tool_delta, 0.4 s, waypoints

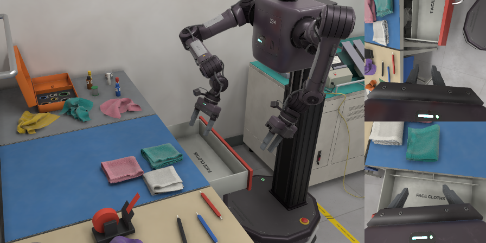R 65 883 1464, -39 88 -27, -57 0 82, 90. L 316 853 1268, -49 86 -13, 79 50 36, 32. Base. Camera 1744, 0 50 86, 100 1 0

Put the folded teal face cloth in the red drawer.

R498501499501500500500 L501502499 B536516500
